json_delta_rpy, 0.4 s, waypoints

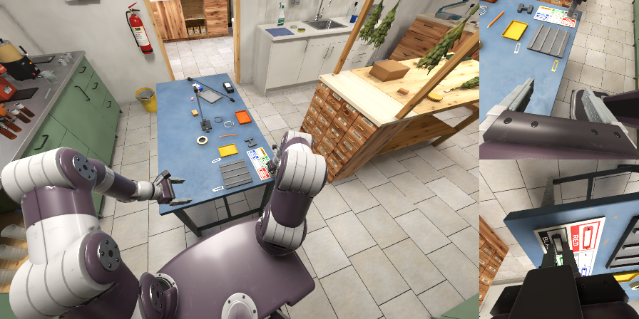R 402 -451 27, 30 -3 -95, 11 99 0, 16. L 404 42 183, 6 -68 -73, -100 0 -8, 94. Camera 8 -35 845, 53 -27 -80, -45 -89 0

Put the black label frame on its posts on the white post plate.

{"right": {"position": {"x": -0.8, "y": 0.8, "z": -4.0}, "grip": 0.13}, "left": {"position": {"x": 0.2, "y": -0.1, "z": -0.1}}}
